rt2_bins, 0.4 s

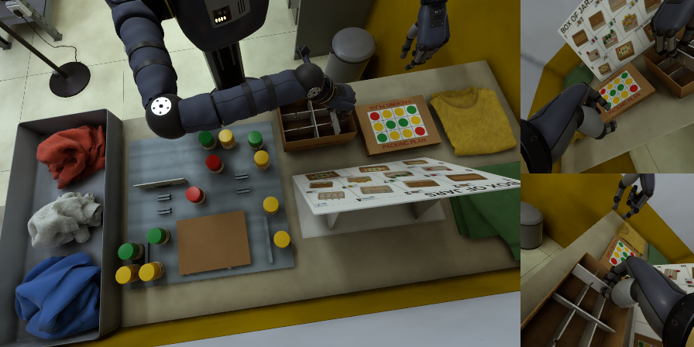R 475 149 90, -1 4 -100, 26 96 3, 0, tips 16 42 123, 21 56 124, 4 55 123, -10 40 66, -22 39 59. L 473 378 153, 0 0 -100, -94 33 0, 13, tips 15 -27 124, 15 -66 125, 7 -44 74, -10 -40 66, -22 -39 59. Base. Camera 729 -193 733, -27 8 -96, 47 88 -6

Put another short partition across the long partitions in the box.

0 128 128 112 128 128 128 255 128 128 128 128 128 128 128 128 128 128 128 128 128 128 128 128 128 128 128 128 128 221 128 128 128 128 128 128 128 128 128 128 128 128 128 128 128 128 128 128
